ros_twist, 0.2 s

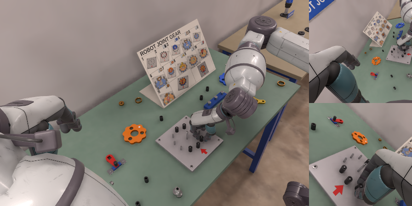R 596 95 39, 0 -1 -100, 99 11 0, 3, tips 21 40 153, 24 71 155, 9 56 79. L 669 560 479, 0 0 -100, -61 79 0, 119, tips 21 14 152, 30 -130 154, 6 -130 154. Base. Camera 380 644 820, 45 -56 -70, -83 -55 -9

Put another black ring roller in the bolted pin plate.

right_twist: {linear: {x: -0.001, y: -0.002, z: 0.000}, angular: {x: 0.00, y: 0.00, z: 0.02}}
right_gripper: {position: 0.002}
right_thumb: {thumb_x: -0.013, thumb_y: -0.045, thumb_z: 0.010}
right_index: {index_x: -0.005, index_y: 0.041, index_z: 0.012}
right_middle: {middle_x: 0.000, middle_y: 0.000, middle_z: 0.000}
left_twist: {linear: {x: 0.000, y: 0.000, z: 0.000}, angular: {x: 0.00, y: 0.00, z: 0.00}}
left_gripper: {position: 0.119}
left_thumb: {thumb_x: 0.000, thumb_y: 0.000, thumb_z: 0.000}
left_index: {index_x: 0.000, index_y: 0.000, index_z: 0.000}
left_middle: {middle_x: 0.000, middle_y: 0.000, middle_z: 0.000}
cmd_vel: {linear: {x: 0.000, y: 0.000}, angular: {z: 0.00}}
